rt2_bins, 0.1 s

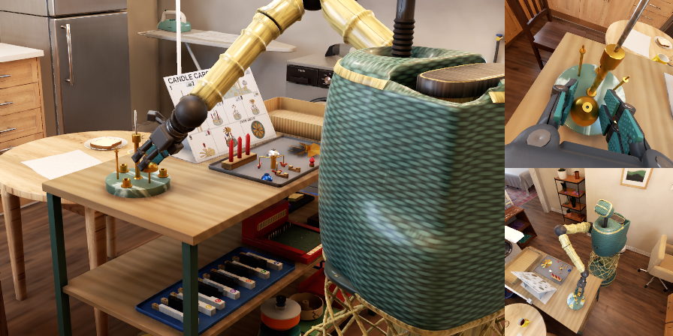R 735 233 101, 67 22 -71, 29 -96 -2, 48. Base. Camera -852 1112 708, 74 -59 -33, -62 -79 2

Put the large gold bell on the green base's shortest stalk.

0 127 128 124 128 128 128 167 128 128 128
